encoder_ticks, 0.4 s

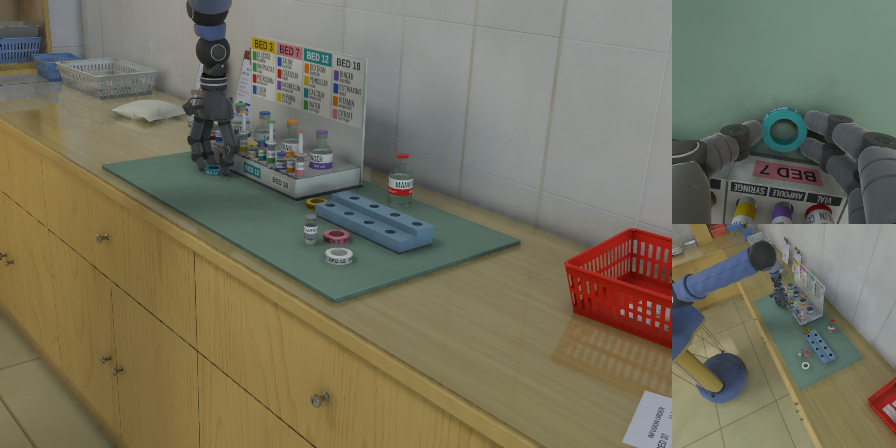R joints -33 116 3 117 -52 6 72, 556 -599 33, 1 0 -100, 57 82 1, 40, tips 0 -33 177, 15 30 179, -15 29 178. Torso joints 662. Base. Camera -1157 -1157 544, 93 14 -34, 17 -99 4
1678,3373,2085,3374,1459,2117,2867,40,0,-33,177,15,30,179,-15,29,178,662,0,0,2048

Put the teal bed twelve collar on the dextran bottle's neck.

1727,3367,2062,3387,1437,2125,2863,23,0,-26,175,15,27,178,-15,23,177,662,0,0,2048
